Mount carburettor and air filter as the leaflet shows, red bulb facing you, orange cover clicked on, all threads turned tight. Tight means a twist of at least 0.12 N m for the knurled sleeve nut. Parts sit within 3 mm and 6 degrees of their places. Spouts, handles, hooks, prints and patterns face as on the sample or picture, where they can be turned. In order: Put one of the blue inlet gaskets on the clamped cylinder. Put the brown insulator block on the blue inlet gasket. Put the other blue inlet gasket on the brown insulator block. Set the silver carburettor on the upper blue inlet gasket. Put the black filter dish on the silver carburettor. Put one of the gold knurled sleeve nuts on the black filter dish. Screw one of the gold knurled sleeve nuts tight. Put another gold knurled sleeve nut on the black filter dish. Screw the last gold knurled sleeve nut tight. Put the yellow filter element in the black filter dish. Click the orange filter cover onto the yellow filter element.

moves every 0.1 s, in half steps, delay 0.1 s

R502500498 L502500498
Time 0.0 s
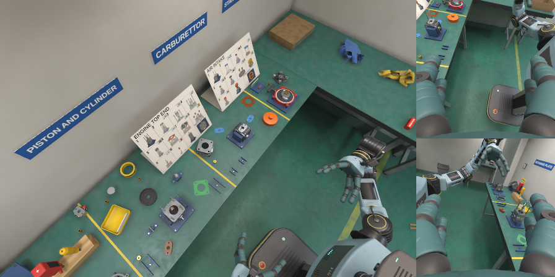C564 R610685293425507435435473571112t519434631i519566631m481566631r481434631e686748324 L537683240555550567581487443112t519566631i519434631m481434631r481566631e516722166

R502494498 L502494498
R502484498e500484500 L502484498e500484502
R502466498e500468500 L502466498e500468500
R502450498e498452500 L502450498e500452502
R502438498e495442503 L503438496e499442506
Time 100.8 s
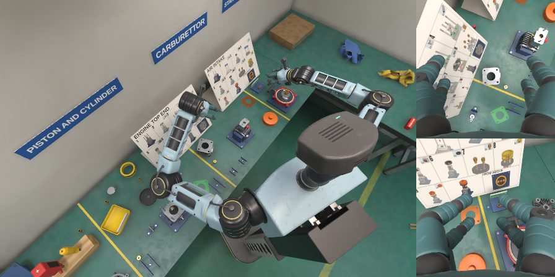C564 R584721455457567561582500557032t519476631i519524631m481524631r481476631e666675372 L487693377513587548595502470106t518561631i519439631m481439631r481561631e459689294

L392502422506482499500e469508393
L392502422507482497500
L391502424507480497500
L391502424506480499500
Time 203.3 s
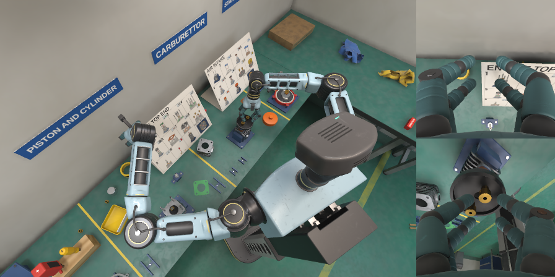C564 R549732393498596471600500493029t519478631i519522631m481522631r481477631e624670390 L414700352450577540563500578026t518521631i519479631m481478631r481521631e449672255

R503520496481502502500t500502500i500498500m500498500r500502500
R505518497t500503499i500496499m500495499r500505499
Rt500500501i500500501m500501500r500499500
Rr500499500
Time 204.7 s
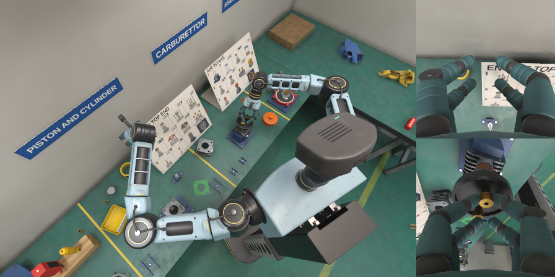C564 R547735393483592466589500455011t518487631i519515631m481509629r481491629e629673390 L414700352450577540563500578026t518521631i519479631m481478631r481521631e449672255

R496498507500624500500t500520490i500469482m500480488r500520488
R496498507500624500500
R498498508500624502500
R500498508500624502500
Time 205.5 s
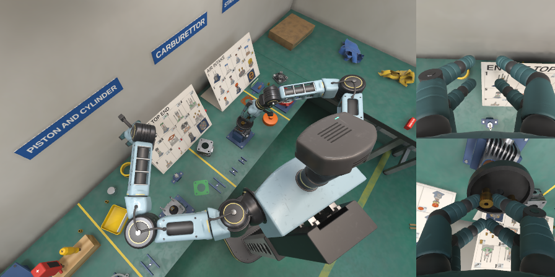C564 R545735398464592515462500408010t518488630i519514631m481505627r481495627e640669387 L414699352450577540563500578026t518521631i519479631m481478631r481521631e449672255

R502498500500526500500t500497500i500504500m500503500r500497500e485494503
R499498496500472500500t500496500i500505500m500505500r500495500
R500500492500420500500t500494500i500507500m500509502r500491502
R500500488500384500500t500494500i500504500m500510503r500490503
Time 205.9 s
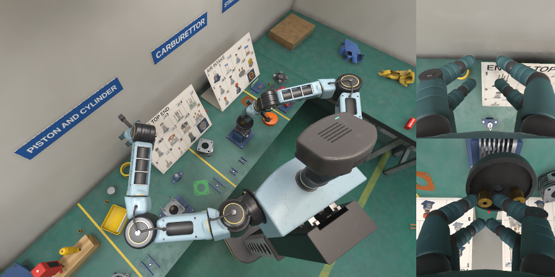C564 R546735399470592524438500422016t518484631i519516631m481508628r481492628e638668388 L414699352450577540563500578026t518521631i519479631m481478631r481521631e449672255

R500498488500366500500t500497500m500509502r500491502
R502498488500360502500m500506502r500494502
R503498486500358502500m500504501
R505498487499356504500r500498501
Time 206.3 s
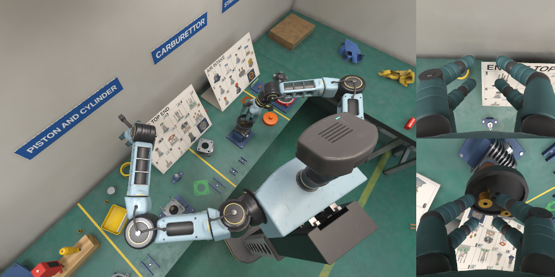C564 R545735396462593499501500400026t518479631i519521631m481518630r481482630e640670387 L415699352450577540563500578026t518521631i519479631m481478631r481521631e449672255

R509498488500356502500e438512514
R511498488500356502500e421506514
R514498491500356502500
R514498493500356502500
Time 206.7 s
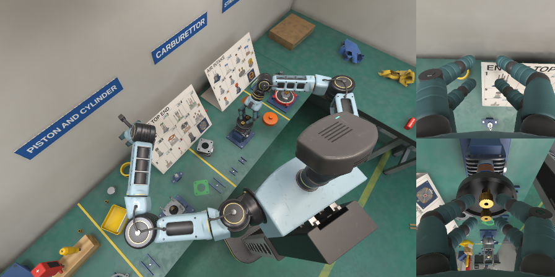C564 R547735394479592468583499445026t518479631i519521631m481520631r481480631e631672389 L414699352450577540563500578026t518521631i519479631m481478631r481521631e449672255

R515498497500356502500
R515498499500356500500
R516498503502356500500
R513498505502356500500
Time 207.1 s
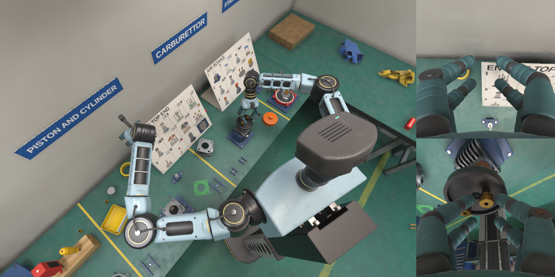C564 R550735393511592462596500529026t518479631i519521631m481520631r481480631e616673390 L414700352450577540563500578026t518521631i519479631m481478631r481521631e449672255

R512500509500358500500e446482493
R510500510500358500500
R508500512500358500500
R505498513500356500500
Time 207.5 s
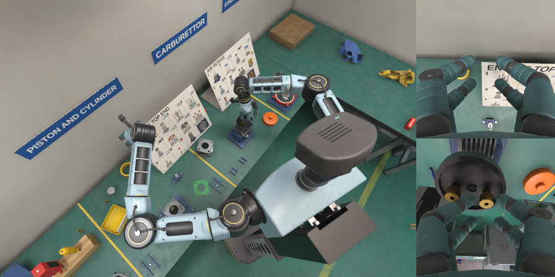C564 R552735394533592481549500587026t518479631i519521631m481520631r481480631e607670389 L414700352450577540563500578026t518521631i519479631m481478631r481521631e449672255

R501498513500356500500
R500498512500358500500t500505500i500495500m500496500r500505500
R496498511500358500500t500510500
R494500509500362500500t500504500i500495500m500495500r500505500
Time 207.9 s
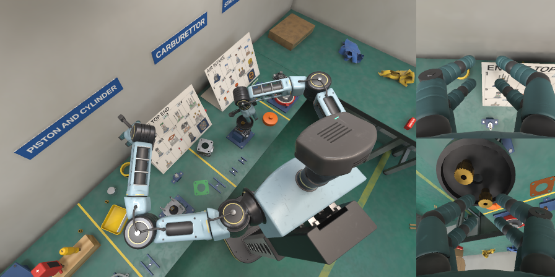C564 R552735398534592517455500589024t518480631i519520631m481520631r481480631e608667390 L414700352450577540563500578026t518521631i519479631m481478631r481521631e449672255

R492500507500382500500t500505500i500495500m500495500r500505500
R495500503500414500500t500499500i500495500m500496500r500505500
R500498500500470500500t500501500i500499500m500499500r500501500
R504500499500526500500t500509496i500488495m500489495r500511495e484498499
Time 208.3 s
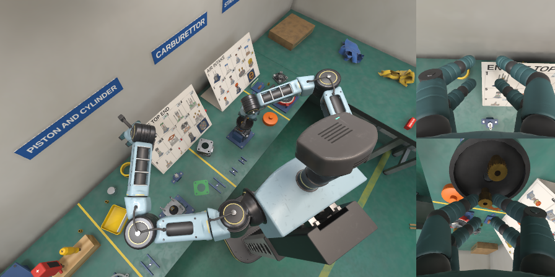C564 R550735400514592536407500536014t518485631i519515631m481514631r481487631e615664390 L414699352450577541563500578026t518521631i519479631m481478631r481521631e449672255

R509500496500580500500t500517492i500477488m500478489r500522488
R510500492500616500500t500521489i500470482m500473484r500527483
R511498488500634500500i500472484m500480488r500521487
R509498488500640500500i500471483m500480487
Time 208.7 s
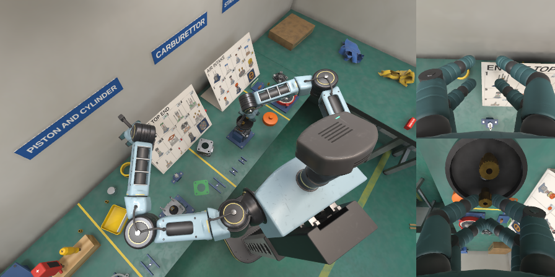C564 R551735399525592529424500565010t518487630i519513630m481506627r481495627e611665390 L414700352450577540563500578026t518521631i519479631m481478631r481521631e449672255

R505498485500642500500i500471484m500480488
R503498484500644500500
R499498484502644500500
R497496485500644500500
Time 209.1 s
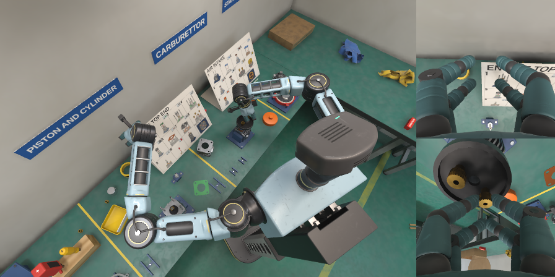C564 R553735396539592500500501600009t518487630i519513630m481506627r481495627e606669389 L414699352450577540563500578026t518521631i519479631m481478631r481521631e449672255

R495498487500642500500e523512505
R492498490500642500500
R489498492500642500500
R489496494500638500500t500515494i500477488m500484491r500516491
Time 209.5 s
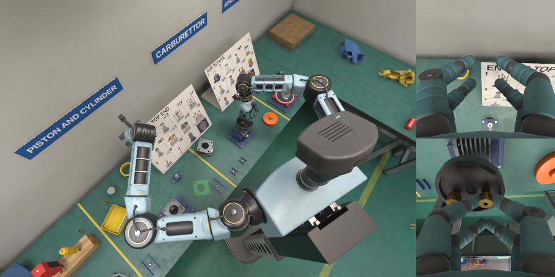C564 R552735394528592473569500572009t518487630i519513631m481506627r481495627e611672390 L414699352450577540563500578026t518521631i519479631m481478631r481521631e449671254

R491496496500618500500t500505499i500492497m500495498r500506498
R492496498500592500500t500499500i500501500m500501500r500499500
R496498499500556500500t500497500i500503500m500503500r500497500
Rt500495500i500504500m500505500r500495500
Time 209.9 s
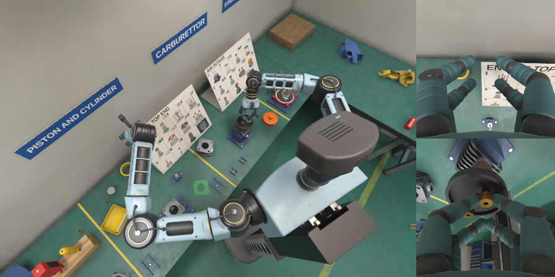C564 R549735393499592461600500496012t518486631i519515631m481507628r481494628e622673390 L414699352450577540563500578026t518521631i519479631m481478631r481521631e449671254

Rt500493500i500505500m500509502r500490502
Rt500496500m500510502r500489502
Rt500498500m500508502r500491502
Rm500506502r500494502
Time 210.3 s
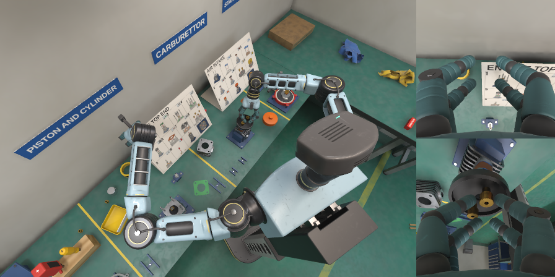C564 R548735393494592462599500484024t518480630i519520631m481515629r481486629e624673390 L414700352450577540563500578026t518521631i519479631m481478631r481521631e449671254

hold
Rt500499501
R503500496r500499500
Rm500501500r500499500
hold
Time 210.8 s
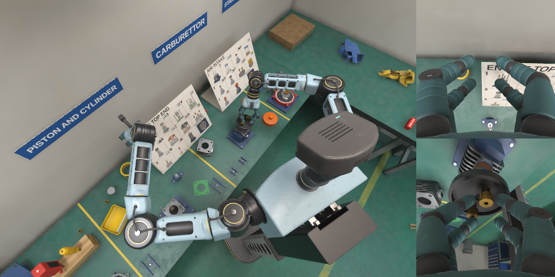C564 R548735393494592462599500485026t518479631i519521631m481520631r481480631e624673390 L414699352450577540563500578026t518521631i519479631m481478631r481521631e449671254

hold
R504498499500476500500
R508498500500448500500
R510498500500410500500
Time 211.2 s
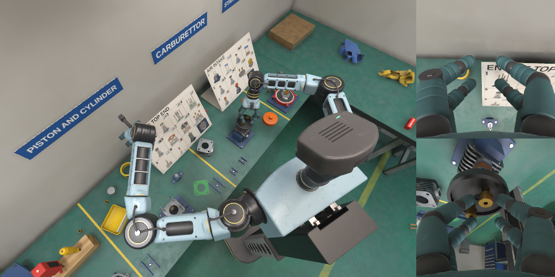C564 R548735392497592461600500492026t518479631i519521631m481521631r481479631e623673390 L414699352450577540563500578026t518521631i519479631m481478631r481521631e449671254

R512500500500384500500e431492498
R514500503500366500500e429488495
R513498505500360500500e438486493
R512498509500358500500e448486493
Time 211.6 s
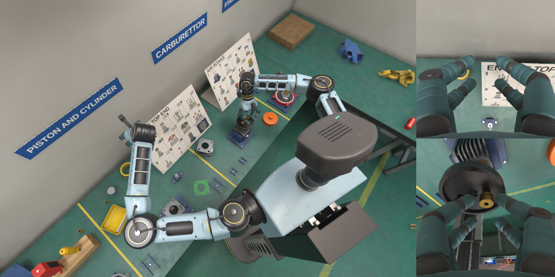C564 R551735393523592469581500558026t518479631i519521631m481521631r481479631e613672390 L414700352450577540563500578026t518521631i519479631m481478631r481521631e449672255

R510498510500358500500
R508500512500356500500
R503498513500356500500t501500500
R501498513500358500500
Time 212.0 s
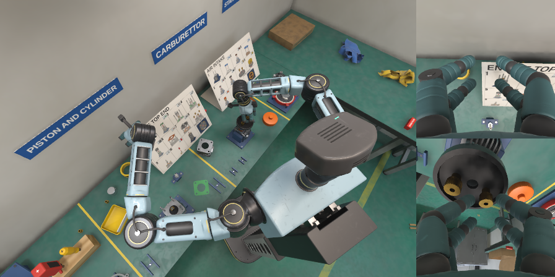C564 R552735396538592497507500600026t518479631i519521631m481521631r481479631e606670389 L414700352450577540563500578026t518521631i519479631m481478631r481521631e449672255

R500498512500358500500t500506500i500495500m500495500r500505500
R496498509500358500500
R494498509500362500500t500506500i500495500m500495500r500505500
R493500505500382498500t500505500i500495500m500495500r500505500
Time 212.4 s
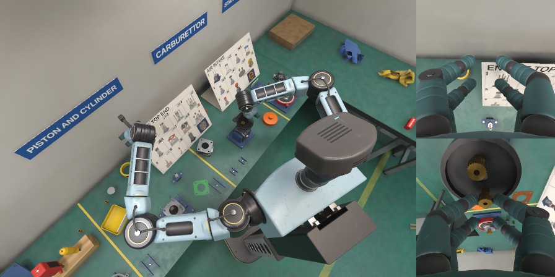C564 R552735399530592525436500577018t518483631i519518631m481518631r481482631e610666390 L414700352450577540563500578026t518521631i519479631m481478631r481521631e449672255

R495500503500414498500t500501500i500495500m500495500r500505500
R500500500500468500500t500505498i500494498m500494498r500506498
R504500501500524500500t500513494i500482491m500484492r500516492e484500499
R509500498500576500500t500520489i500472484m500475485r500525485
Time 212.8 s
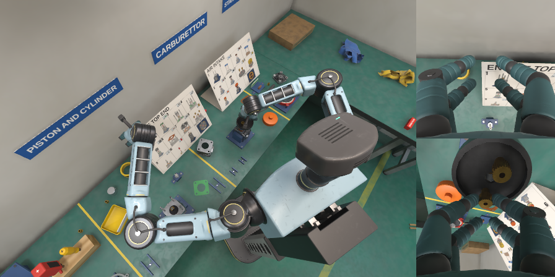C564 R550735400512592537405500532013t519485632i519515632m481512631r481488631e616664390 L414699352450577541563500578026t518521631i519479631m481478631r481521631e449672255

R509498494500608500500t500521489i500470483m500477486r500523486
R510498490500626500500m500481489r500520488
R510498490500634500500r500519488
R509498488500636500500
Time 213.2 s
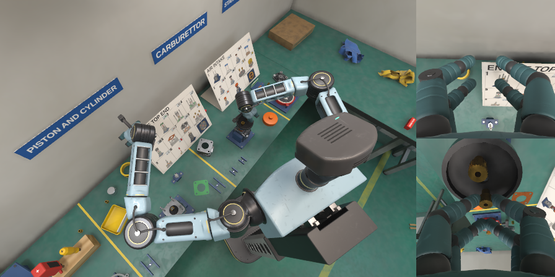C564 R552735398532592522444500583010t519487630i519513630m481505627r481495627e609666390 L414700352450577540563500578026t518521631i519479631m481478631r481521631e449672255

R509498488502636500500t500519491
R505498487502636500500e494516499
R503498486500636500500
R501498486500636500500
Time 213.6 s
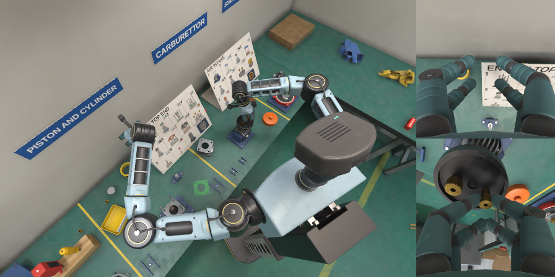C564 R552735396538592492522500598009t519488630i519513630m481505627r481495627e606670389 L414700352450577540563500578026t518521631i519479631m481478631r481521631e449672255

R499498485500636500500
R497498487500636500500
R494498489498636500500
R492498490498636500500
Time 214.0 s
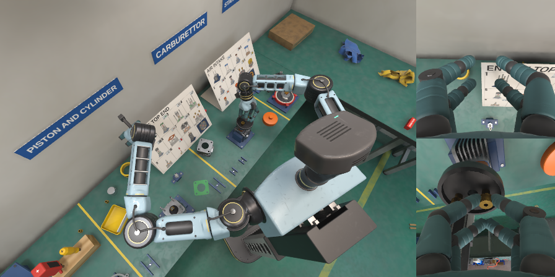C564 R551735394523592469581500559009t519488630i519513631m481505627r481495627e612672390 L414700352450577540563500578026t518521631i519479631m481478631r481521631e449672254

R491498492498636500500e573498501
R491496496500636500500e576498497
R490496498500636502500e579492494
R490496500498636502500
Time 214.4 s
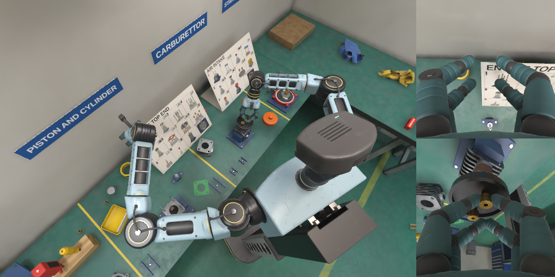C564 R548735393490593464596500471009t519488630i519513631m481505627r481495627e624673390 L415699352450577540563500578026t518521631i519479631m481478631r481521631e449672254

R491496502498632502500t499514494i501477488m500485492r500515492
R493496503498612502500t500505499i500492497m500495498r500505498
R494496501498586502500t500499500i500501500m500501500r500499500
R496498499500552502500t500497500i500503500m500503500r500497500
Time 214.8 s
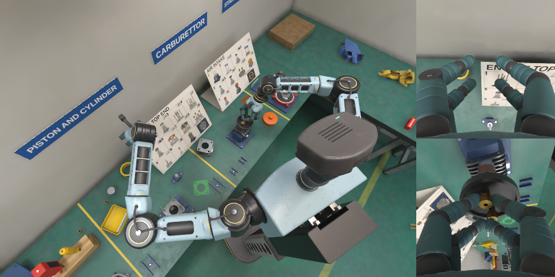C564 R546735395467592481551500414011t519487631i519514631m481506628r481494628e637671388 L415699352450577540563500578026t518521631i519479631m481478631r481521631e449672255

R496498497500526502500t500496499i500505500m500505500r500495500
Rt500494500i500506500m500509502r500491502
Rt499493500m500510502r500490502
Rt499497500i500502500m500509502r500491502
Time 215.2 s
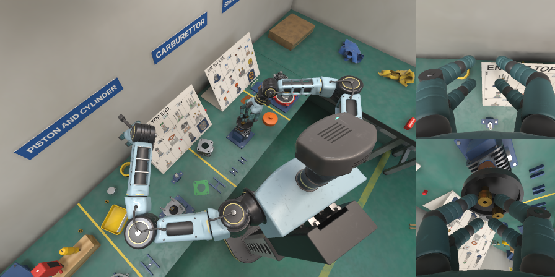C564 R545735395464592486536500407020t519482630i519519631m481511628r481489628e639671388 L414700352450577540563500578026t518521631i519479631m481478631r481521631e449672255

R504500499500496500500t500499501m500506502r500494502
R505500497500476500500
R505498495500452500500m500502501r500498501
R506498493500418500500
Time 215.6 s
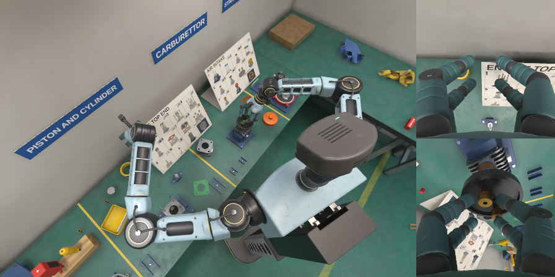C564 R545735395464592485540500408026t519479631i519521631m481520631r481481631e639671388 L414699352450577540563500578026t518521631i519479631m481478631r481521631e449672255

R508500491500390500500r500499500
R510500490500374500500m500501500
R512498490500368500500
R514498493500366500500e417496507
